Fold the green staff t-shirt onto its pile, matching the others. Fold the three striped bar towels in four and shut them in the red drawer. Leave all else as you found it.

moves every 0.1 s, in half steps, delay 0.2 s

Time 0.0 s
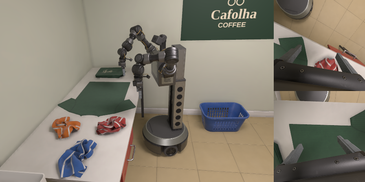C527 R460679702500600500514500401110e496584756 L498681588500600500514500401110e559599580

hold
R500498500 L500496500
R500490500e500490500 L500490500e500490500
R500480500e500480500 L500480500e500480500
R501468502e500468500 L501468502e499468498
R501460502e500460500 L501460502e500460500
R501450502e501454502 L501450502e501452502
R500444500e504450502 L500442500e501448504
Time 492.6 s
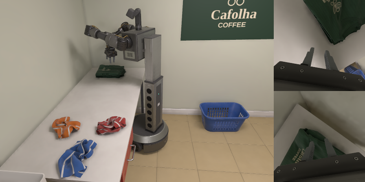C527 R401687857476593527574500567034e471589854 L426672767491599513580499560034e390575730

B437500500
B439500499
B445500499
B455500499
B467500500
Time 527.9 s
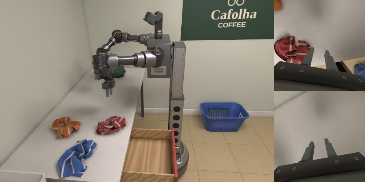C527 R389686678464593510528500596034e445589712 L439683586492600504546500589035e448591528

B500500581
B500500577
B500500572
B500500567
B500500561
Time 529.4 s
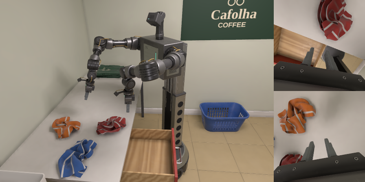C527 R388686590464593491476500597034e420589648 L477683536492600499496500600035e513591489

hold
R505500497499506498500
R509502496499512498500
R513504494498520497500
R516506491497524495500
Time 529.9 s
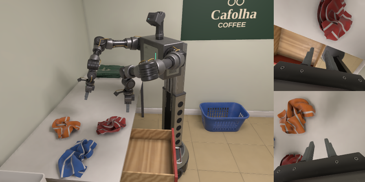C527 R388686590464593492480501598034e420590647 L477683536492600499496500600035e513591489

R519506489495528493500
R521508488495530493500
R521506488498532494500
R521508488498532494500
R522506487495532493500
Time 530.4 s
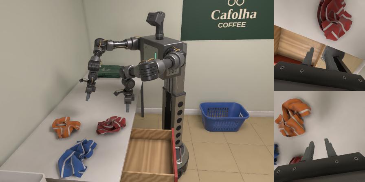C527 R393688587467594497505504600034e422593642 L477683536492600499496500600035e513591489

R521506488495532493500
R521506488495530493500
R522508487495530493500
R522508487495532493500
R522508487498532494500
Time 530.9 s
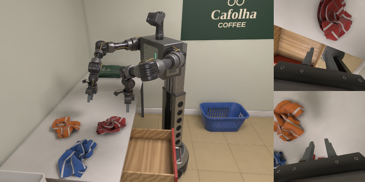C527 R398690584473596502531507595034e424597637 L477683536492600499496500600035e513591489

R521508488498532494500
R521506488497530492500e515502477
R522506487495530493500e512496479
R522506487495532493500e512498479
R522508487495532493500
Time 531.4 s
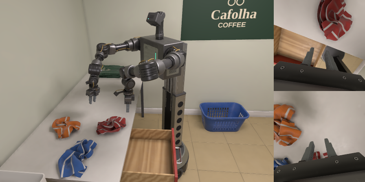C527 R403691581479598506556507582034e428599631 L477683536492600499496500600035e513591489

R521506488495532493500
R522506487495532493500e511502485
R522506487495532493500e512498482
R521506485497530495500e513506484
R524508485497530492500e508516484
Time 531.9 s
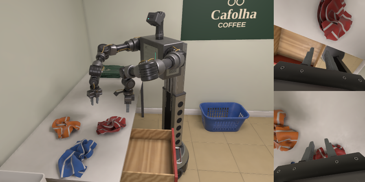C527 R409693577487599507578506563034e430600627 L477683536492600499496500600035e513591489

R524510485497532492500e511514487
R518502484495532493500e507500490
R522506487497532495500e509502489
R522506487495530493500
R522508487495530493500
